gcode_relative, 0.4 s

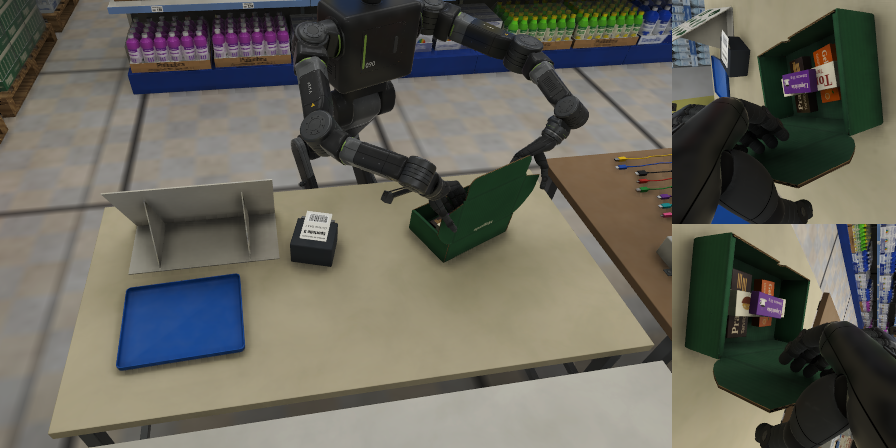R 630 -133 969, 56 33 -76, -68 71 -19, 64, tips 15 7 124, 21 86 125, 4 87 125, -12 87 121, -28 88 109. L 626 144 968, 57 -32 -76, 67 72 20, 64, tips 15 -7 125, 21 -86 126, 4 -86 125, -13 -87 121, -28 -89 109. Base. Camera 1231 -879 1843, -60 38 -71, 52 86 2

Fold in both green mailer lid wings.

T1 G91 G1 X-15.6 Y2.2 Z-2.1 A0.0 B-0.3 C-15.2 S64.0
T2 G91 G1 X-14.7 Y-0.2 Z-2.4 A0.1 B0.0 C15.1 S64.1
